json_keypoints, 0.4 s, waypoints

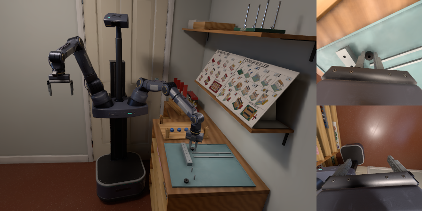R 363 -399 349, 0 0 -100, 0 -100 0, 110. L 643 419 21, 0 0 -100, 65 76 0, 24. Base. Camera 1650 -185 772, -88 29 -37, 29 95 7
{"right": {"points": [363.4, -399.5, 469.3, 363.2, -334.5, 349.3, 363.2, -464.5, 349.2]}, "left": {"points": [642.6, 419.1, 141.0, 657.2, 436.0, 21.0, 628.4, 402.1, 21.0]}, "base": [0.0, 0.0, 0.000]}

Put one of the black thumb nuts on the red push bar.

{"right": {"points": [363.8, -399.5, 469.2, 363.6, -334.4, 349.2, 363.5, -464.4, 349.1]}, "left": {"points": [627.6, 421.5, 202.7, 640.1, 436.1, 82.7, 615.3, 406.5, 82.7]}, "base": [0.2, -0.1, 0.000]}
